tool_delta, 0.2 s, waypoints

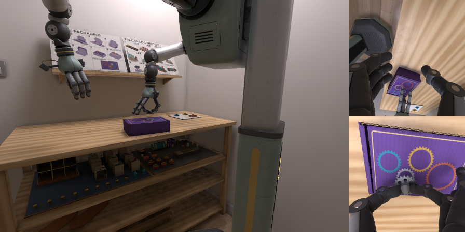R -141 158 973, -4 100 -3, -79 -5 -61, 12, tips 0 -18 129, 23 90 139, 0 12 131, -23 90 138. L -392 38 699, 15 98 15, -74 1 67, 53, tips 0 36 145, 23 -35 147, 0 -35 147, -23 -35 147. Base. Camera 1059, 0 18 98, 100 -1 0

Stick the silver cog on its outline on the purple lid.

R500499520500500500488t500503499i500500500m500497498r500500500 L500500500500500500501t500500500i500499500m500500500r500500500 B500500500
